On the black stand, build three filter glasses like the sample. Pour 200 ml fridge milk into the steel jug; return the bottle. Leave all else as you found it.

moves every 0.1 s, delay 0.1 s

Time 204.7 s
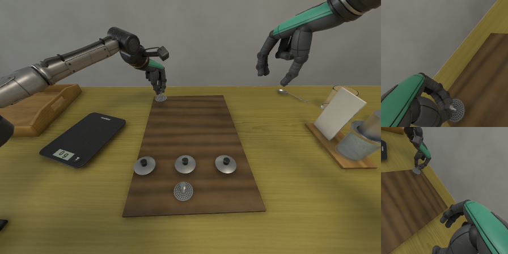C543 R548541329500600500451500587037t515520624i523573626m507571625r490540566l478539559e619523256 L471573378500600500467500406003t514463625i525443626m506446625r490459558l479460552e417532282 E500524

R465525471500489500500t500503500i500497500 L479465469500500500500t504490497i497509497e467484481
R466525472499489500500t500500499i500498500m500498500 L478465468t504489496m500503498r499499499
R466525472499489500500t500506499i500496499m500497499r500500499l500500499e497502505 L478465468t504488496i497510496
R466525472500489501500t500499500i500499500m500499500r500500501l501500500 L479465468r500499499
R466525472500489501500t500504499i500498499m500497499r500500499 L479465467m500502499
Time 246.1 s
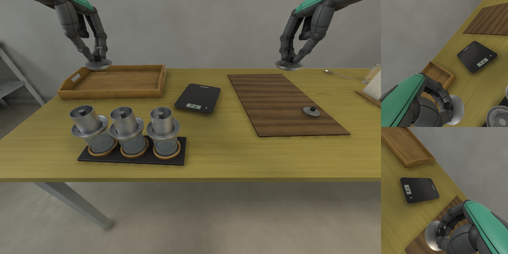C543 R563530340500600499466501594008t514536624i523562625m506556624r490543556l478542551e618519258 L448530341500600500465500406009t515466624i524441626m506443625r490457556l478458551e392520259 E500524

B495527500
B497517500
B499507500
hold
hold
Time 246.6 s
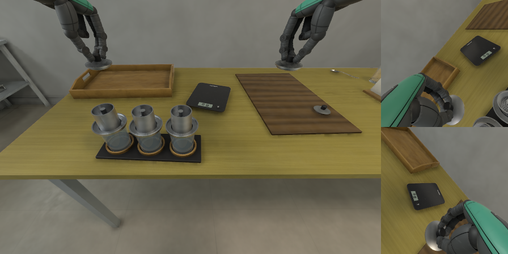C543 R563530340500600499466501594008t514536624i523562625m506556624r490543556l478542551e618519258 L448530341500600500465500406009t515466624i524441626m506443625r490457556l478458551e392520259 E500524

hold
hold
hold
Lm500502500
hold
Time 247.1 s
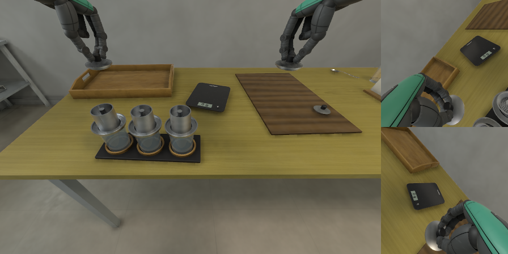C543 R563530340500600499466501594008t514536624i523562625m506556624r490543556l478542551e618519258 L448530341500600500465500406009t514466624i524441626m506443625r490457556l478458551e392520259 E500524

hold
Rt500508498i499492497m501498500
L501500499
L507504495
L514510490500500499500
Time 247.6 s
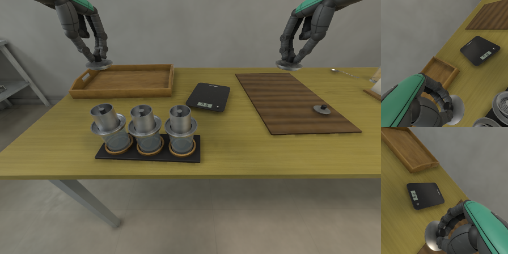C543 R563530340500600499466501594009t514535624i523561625m506556625r490543556l478542551e617519258 L448530340500600500466500406009t514466624i524441626m506443626r490457556l478458551e391520259 E500524

L524518483501500499500
L532524478501499498500
L537526476
L536526477501500498500
L529520481
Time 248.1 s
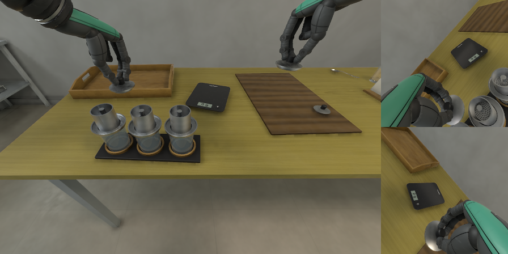C543 R563530340500600499466501594009t514535624i523561625m507556625r490543556l478542551e617519258 L465543329503600502466503406009t514466624i524441626m506443626r490457556l478458551e390524259 E500524

L519514487500500499500e500501501
L509506493e501499501
Le500499500
hold
Rt502510497 L500500500m500503498
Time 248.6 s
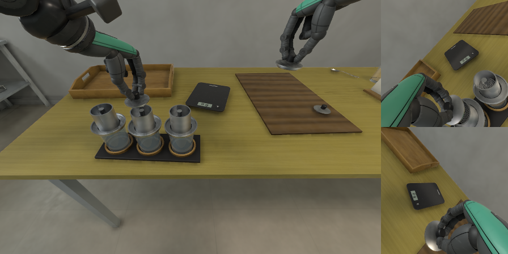C543 R563530340500600499466501594009t514535624i523561625m507556625r490543556l478542551e617519258 L471547325504600502466503406009t514466624i524441626m506443626r490457556l478458551e390524259 E500524

L501501500
L502505499502500501500
L503510497503500503500
L502511497
L501510499501500501500
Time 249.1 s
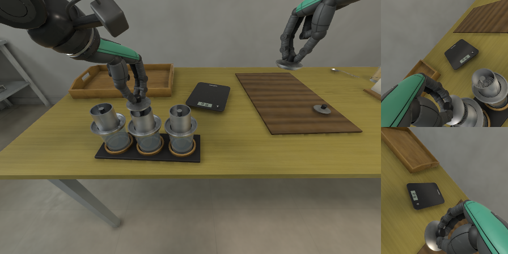C543 R563530340500600499466501594009t514535624i524561625m507556625r490543556l478542551e617519258 L471550325501600504466504406009t514466624i524441626m506443625r490457556l478458551e390524259 E500524

L500509500
L500508500
hold
L500501499
hold
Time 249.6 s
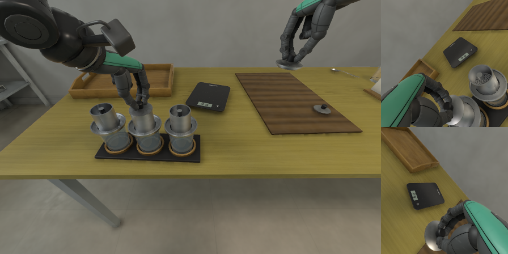C543 R563530340500600499466501594009t514535624i524561625m507556625r490543556l478542551e617519258 L472553325501600505466505406009t514466624i524441626m506443625r490457556l478458551e390526259 E500524

hold
Lt501492498i499507498m500502500
Lt500497499i500502499m500501500
Lt500501500i500499500m500499500
Lt500501500
Lt500502500i499498500m500498500
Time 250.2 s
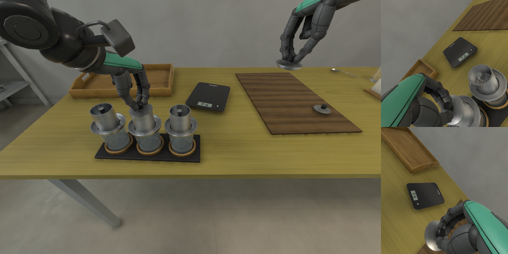C543 R563530340500600499466501594009t514535624i524561625m507556625r490543556l478542551e617519258 L472553325501600505466505406012t514468625i524439626m506442625r490457556l478458551e390526259 E500524

Lt500502500i499498500m500497500
Lt500506500i500494500m500493500r500501501l500501501
Lt501506500i500493500m500492500r500501502
Li500495500r500502506l501502505
Lr500501504l501501504
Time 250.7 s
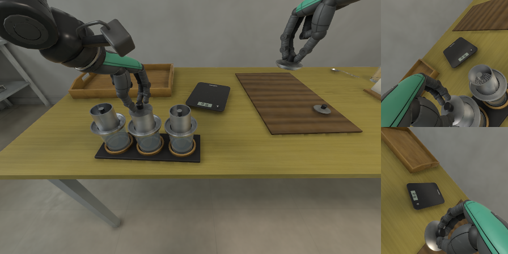C543 R563530340500600499466501594009t514535624i524561625m507556625r490543556l478542551e617519258 L472553325501600505466505406024t514473625i524433626m506434626r490458557l478459552e390526259 E500524

Lr500503504l500500505
Lr500501505l500501504
R499500499 L500499500l500501504
R493501498 L500494500
R484504496500499500500 L500488500
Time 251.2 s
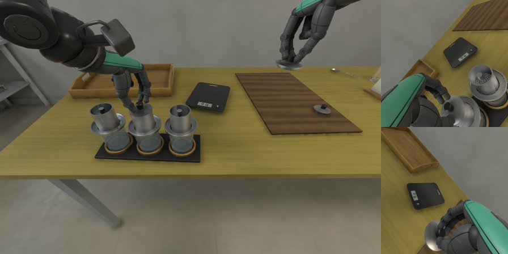C543 R562530340500600499467501594009t514535624i524561625m507556625r490543556l478542551e617519258 L471553325501600505466505406027t515475625i523432626m506433626r490460565l478461559e390525259 E500524

R472507493501497500500 L499482500r500500501
R463509492501497500500 L496477501
R456510490501496500500t503510497i499494498m499497498e491498511 L484475507499500500500
R453511489501496501500e489496512 L472475515e497494494
R453511489501496501500e487497514 L464477519498500500500e496495493
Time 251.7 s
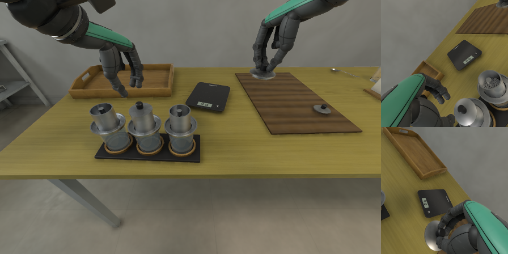C543 R542535336500600501461499592008t515535624i524561625m506555624r490543556l478542551e613519263 L465541328501600504466504406027t515475625i523432626m506433626r490460566l478461559e390523258 E500524

R453511490500496501500e485498516 L462478520498500501500e498495495
R453513489500496501500t501508498m501500500e482498517 L463480520498500501500e499496498
R453512489501496501500t501506499i499495499e481497517 L466481519e501494499
R453512489501496500500 L474486514499500500500e501496500
R454511490501497500500 L483490509e502497502
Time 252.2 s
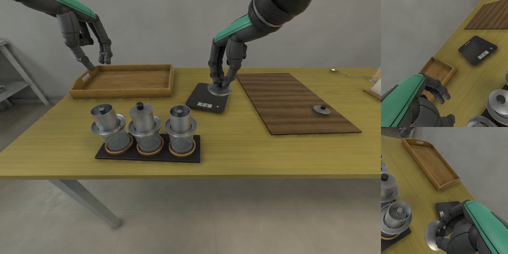C543 R517542330499600502454498589009t515535624i524562625m506556625r490543556l478542551e603518272 L447532338500600500466501406027t515475625i523432626m506433626r490460566l478461559e389520257 E500524

R456511489501497501500 L492494504e501499501
R460511490501496501500 L497498501
R469507493
R479504495500498501500
R490502497t500507498i499494498
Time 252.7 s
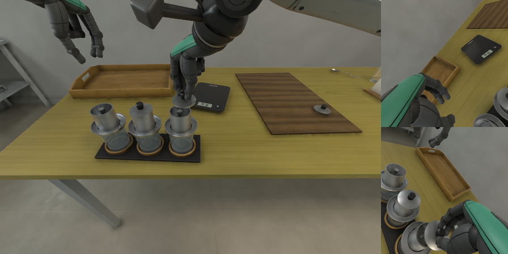C543 R498547325498600502450497586009t515535625i524562625m507556625r490543556l478542551e592517279 L445530339500600500466500406027t515475625i523432626m506433626r490460566l478461559e390520257 E500524

R497500499
hold
hold
R500504499499500499500t501508497i499494498m500498499
R500509499498500498500
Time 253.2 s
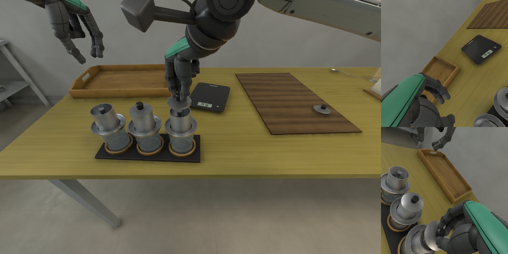C543 R497547325498600502449497586009t515535624i524561625m507556625r490543556l478542551e592517279 L445530339500600501466501406027t515475625i523432626m506433626r490460566l478461559e390520257 E500524

R500510499
R500508500
R500508500i499493498
R500507500t501509498
R500504500
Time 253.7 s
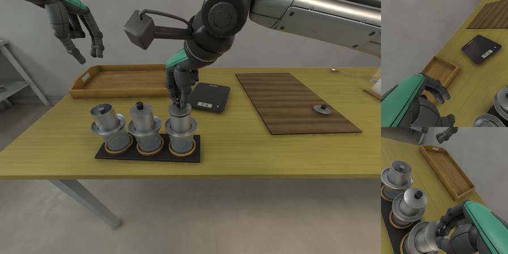C543 R497552325499600501449499586009t515535624i524561625m507556625r490543556l478542551e591519280 L445530339500600501466501406027t515475625i523432626m506433626r490460566l478461559e390520257 E500524

hold
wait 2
Rt501504499i499497499m500499500
Rt500499500i500499500m500499500
Ri500501500m500501500
Rt500498500i500502500m500502500
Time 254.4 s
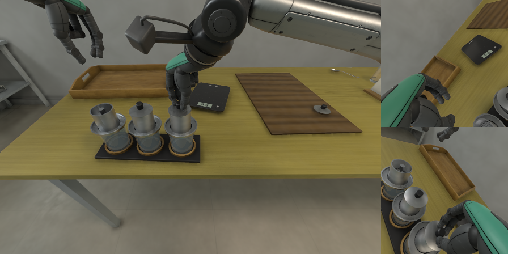C543 R497553325499600501449499586010t515534625i525562625m507556625r490543556l478542551e591519280 L445530339500600501466501406027t515475625i523432626m506433626r490460566l478461559e390520257 E500524

Rt500498500i500503500m500503500
Rt500498500i500503500m500504500
Rt500493500i500506500m500509500r500498504l501498502
Ri499504500r500499504l501497503
Ri499502500r500498507l501498505
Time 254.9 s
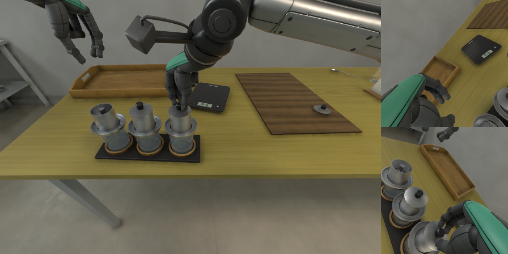C543 R497553325499600501449499586021t515529625i525567625m507564625r490542557l478541552e591519280 L445530339500600501466501406027t515475625i523432626m506433626r490460566l478461559e390520257 E500524

hold
Rm500501500r500500504
Rr500500502l500500502
R500496499r500500502
R500490499r500500502l500500502
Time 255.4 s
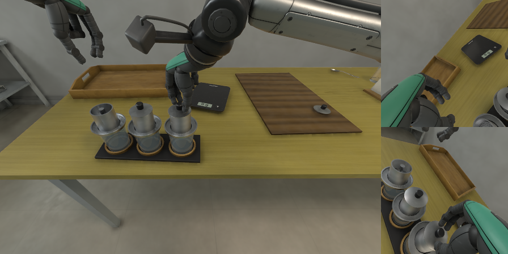C543 R497553325499600501449499586027t515526625i524568625m507568625r490541564l478539557e591519280 L445530339500600501466501406027t515475625i523432626m506433626r490460566l478461559e390520257 E500524

R503483500r500500502
R507476501500501500500l501500502e502489496
R519475504499502500500r500499501e510490492
R537481508499503500500e522495486
R550487511500504500500
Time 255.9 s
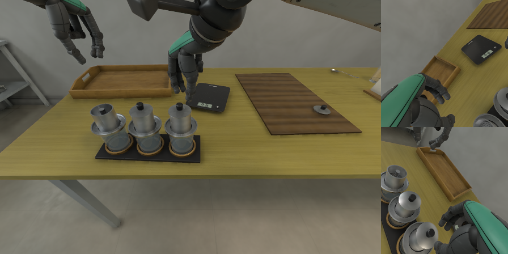C543 R503543326499600500451499587027t515526625i524568625m507568625r490540566l479539560e596516277 L445530339500600501466501406027t515475625i523432626m506433626r490460566l478461559e390520257 E500524

R554487512500504500500
R553488511500504499500
R553488511500505499500
R553488511499505499500e522502480
R553488512499504500500e520502480
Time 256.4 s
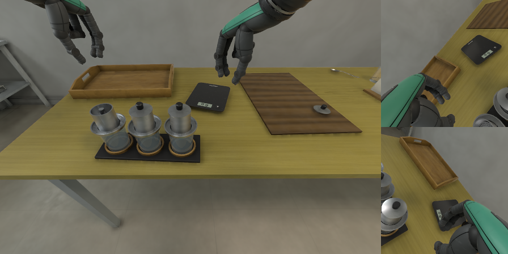C543 R531536333500600500458500591027t515526625i524568625m507568625r490540566l479539560e610518266 L445530339500600501466501406027t515475625i523432626m506433626r490460566l478461559e390520257 E500524

R552488511500504500500e517503482
R551489511500504499500e514502484
R543490509500504499500
R532492507
R519496504500502500500
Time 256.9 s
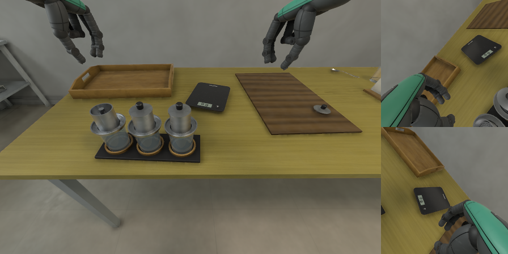C543 R557531339500600500465500594027t515526625i524568625m507568625r490540566l479539560e617519259 L445530339500600501466501406027t515475625i523432626m506433626r490460566l478461559e390520257 E500524

R508499502
hold
hold
hold
hold
R507504502500501500500t500497500i500503500m500503500
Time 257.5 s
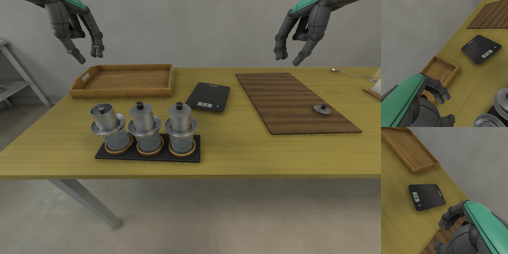C543 R560530339500600500466500594027t515526625i524568625m507568625r490540566l479539560e617519258 L445530339500600501466501406027t515475625i523432626m506433626r490460566l478461559e390520257 E500524

R515509506500504500500
R527516511500507500500
R535521514500509500500
R540525516500510500500
R541525517500510500500
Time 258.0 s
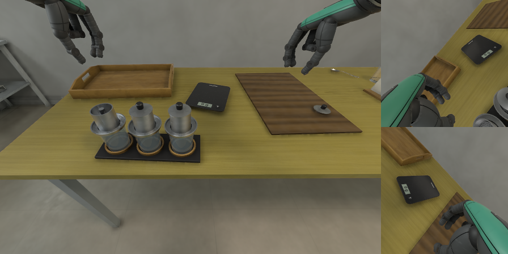C543 R573538345500600499476501597033t514523625i524571625m507571625r490540566l479539560e620523256 L445530339500600501466501406027t515475625i523432626m506433626r490460566l478461559e390520257 E500524

R542526517500511499500e506506491
R542526517500511499500
R543525517501511500500
R543527517501511500500
R543527517500511500500
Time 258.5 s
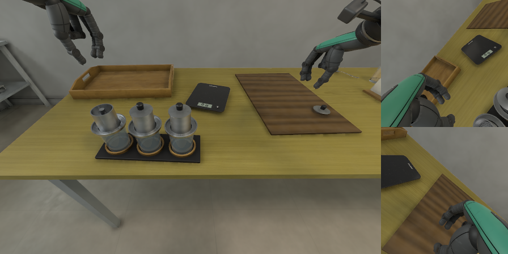C543 R598554355500600499498501600033t514523625i524571625m507571625r490540566l479539560e622528253 L445530339500600501466501406027t515475625i523432626m506433626r490460566l478461559e390520257 E500524

R542526517500511499500
R542526517501511499500
R542526516501510499500
R542526516500510500500e494503509
R542526517500511500500
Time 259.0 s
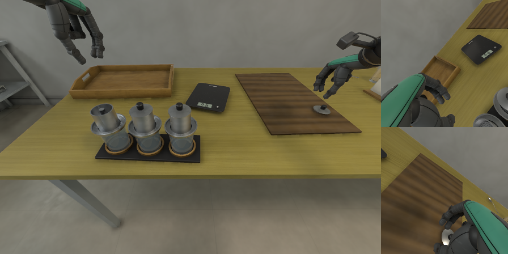C543 R618567363500600499516501599033t514523625i524571625m507571625r490540566l479539560e621531255 L445530339500600501466501406027t515475625i523432626m506433626r490460566l478461559e390520257 E500524

R540524518501511500500 L500500500499500500500
R537522516501510499500
R529518512501508499500
R519512508501505499500
R509505504
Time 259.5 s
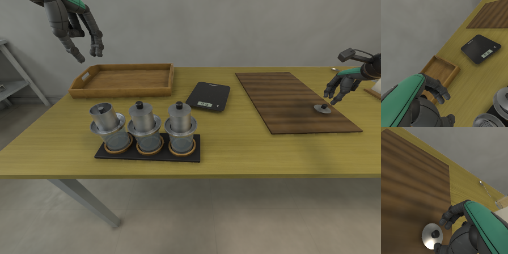C543 R638579371500600499533501594033t514523625i524571625m507571625r490540566l479539560e613534265 L445530339500600500466500406027t515475625i523432626m506433626r490460566l478461559e390520257 E500524

R503501502
hold
R499499500
R499500500
R499507501
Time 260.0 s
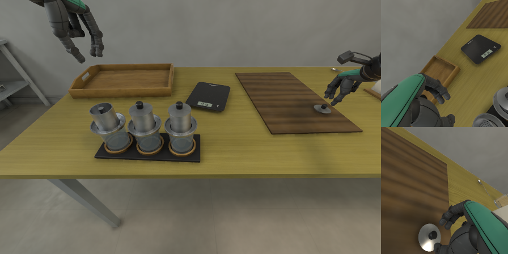C543 R639579372500600500533500594033t514523625i524571625m507571625r490540566l479539560e613534266 L445530339500600500466500406027t515475625i523432626m506433626r490460566l478461559e390520257 E500524

R499514501
R499518501
R499516500
R500510500
hold
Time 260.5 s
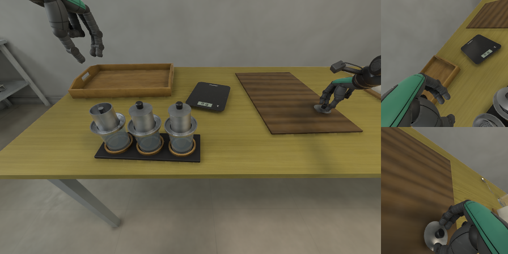C543 R638587372500600500533500594033t514523625i524571625m507571625r490540566l479539560e612537266 L445530339500600500466500406027t515475625i523432626m506433626r490460566l478461559e390520257 E500524

hold
hold
Rt501506500i500495500m500496500
hold
Rt501506500i500495500m500495500
Rt500505500i500495500m500495500
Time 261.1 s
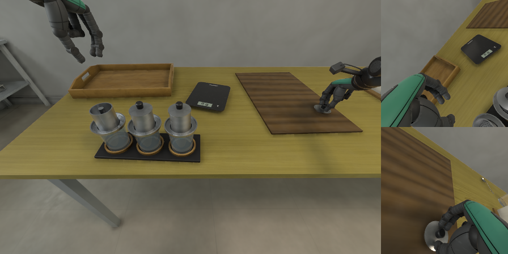C543 R638587372500600500533500594023t515528625i524566625m507567625r490540566l479539560e612537266 L445530339500600500466500406027t515475625i523432626m506433626r490460566l478461559e390520257 E500524

Rt500504500i500495500m500495500
Rt500504500i500495500m500495500
Rt500505500i500495500m500495500
Rt500505500i500495500m500495500
Rt500500499i500499500m500495500
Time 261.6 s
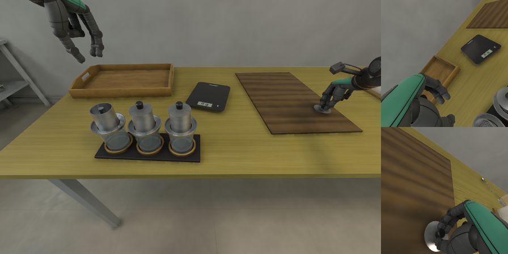C543 R638587372500600500533500594013t515533625i524561626m507560625r490540566l479539560e612537266 L445530339500600500466500406027t515475625i523432626m506433626r490460566l478461559e390520257 E500524

Rt500499499i500500499m500495500
Rt500502499i499498499m499500500
Rt500509498i499495499m499500499r500500499l500500499
Rt501513498i499493499m500499499r500500497l500500497
Rm500497498l501500497
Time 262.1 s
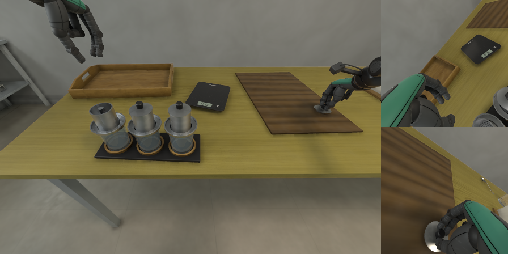C543 R638587372500600500533500594010t514534624i524560626m506557625r490540565l479539559e612537266 L445530339500600500466500406027t515475625i523432626m506433626r490460566l478461559e390520257 E500524

Rt502509498i499493498r500500497
Rr500500497l501501497
Rt502509497i498492497
Rr500500497
Rt502510497r500500497l500500498
R499496500l500500498
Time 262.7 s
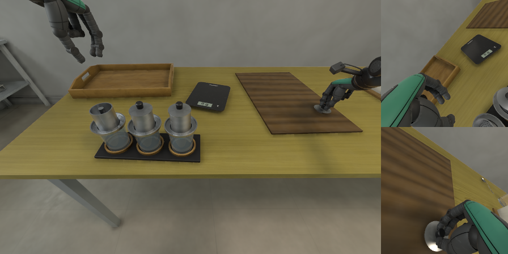C543 R638587372500600500533500594009t514534625i524560626m506557624r490540561l479540554e612537266 L445530339500600500466500406027t515475625i523432626m506433626r490460566l478461559e390520257 E500524

R499490500t502511497r500501497l500500498
R499482499l500501498
R499474499i498492497
R490469495500498500500i498491497r500501499
R475468489500494500500l500501499e514486484
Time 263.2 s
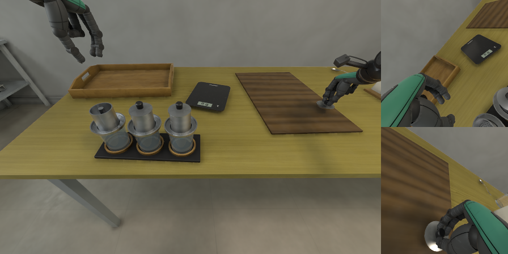C543 R638580372500600500533500594009t514535625i524560626m506557624r490541557l478541552e612535266 L445530339500600500466500406027t515475625i523432626m506433626r490460566l478461559e390520257 E500524

R464470484500491500500t502512496m500497499r500501499
R458472482499489501500r500501499
R455474481499488501500
R455474482500488500500i498490497r499502499
R455474481500489500500
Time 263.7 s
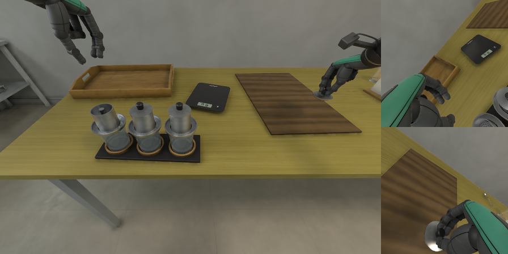C543 R617564363501600500516500599009t514535624i524560626m506556624r490542556l478542551e621530255 L445530339500600500466500406027t515475625i523432626m506433626r490460566l478461559e390520257 E500524

R455473481499488501500
R455473481499488501500e502491495
R454474482499488501500
R454473482499489501500
R455473481499489500500
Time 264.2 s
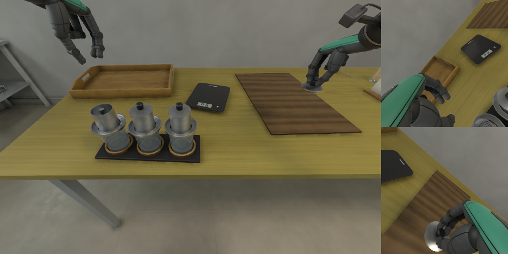C543 R593550354500600500495500600009t514535624i524560626m506556624r490543556l478542551e622526253 L445530339500600500466500406027t515475625i523432626m506433626r490460566l478461559e390520257 E500524

R455474481500488500500
R455474482500488501500
R457474482499489501500e494490507
R458474483499489500500e493487507
R464478485500491500500
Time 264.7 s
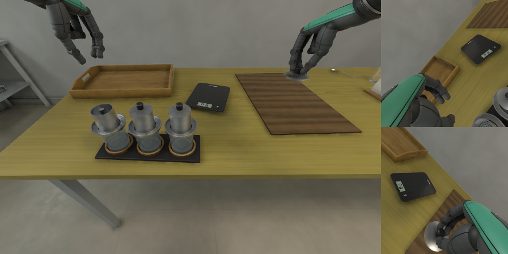C543 R570536344500600500474500597009t514535624i524560626m506556624r490543556l478542551e619521256 L445530339500600500466500406027t515475625i523432626m506433626r490460566l478461559e390520257 E500524

R473484489500493500500
R484491493
R494496497500498501500
hold
hold
